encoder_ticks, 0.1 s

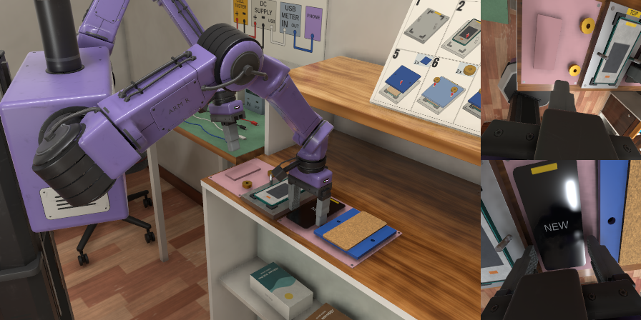R joints 121 -14 20 77 -1 -51 21, 539 -34 25, 0 0 -100, 43 -90 0, 77. L joints 156 21 4 129 -8 -26 40, 418 207 106, 12 -25 -96, 41 -87 28, 0. Torso joints 699. Base. Camera 154 -894 654, 22 86 -46, 97 -26 -2
3424,1891,2279,2929,2033,1463,2287,77,3825,2282,2099,3515,1956,1754,2503,0,699,0,0,2048

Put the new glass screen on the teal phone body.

3420,1889,2277,2927,2032,1467,2286,77,3825,2282,2099,3515,1956,1754,2503,0,699,0,0,2048
